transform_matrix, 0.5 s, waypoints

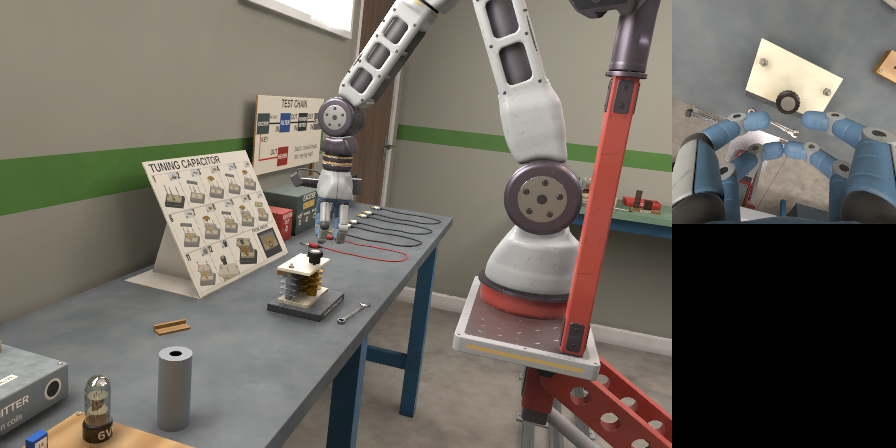R 635 -18 143, 1 0 -100, 42 -91 0, 30, tips 19 -21 130, 18 26 131, -18 7 131, -18 -8 131. Base. Camera 282 1070 442, 29 -93 -22, -94 -32 9
matrix: 0.906 0.422 0.010 0.635 0.422 -0.907 0.004 -0.018 0.011 0.001 -1.000 0.143; gripper: 0.030; thumb: 0.019 -0.021 0.130; index: 0.018 0.026 0.131; middle: -0.018 0.007 0.131; ring: -0.018 -0.008 0.131
base: 0.000 0.000 0.000

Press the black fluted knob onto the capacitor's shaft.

matrix: 0.907 0.422 0.008 0.611 0.422 -0.907 0.004 -0.018 0.009 0.000 -1.000 0.205; gripper: 0.062; thumb: 0.018 -0.037 0.137; index: 0.018 0.045 0.146; middle: -0.018 0.035 0.135; ring: -0.018 -0.035 0.135
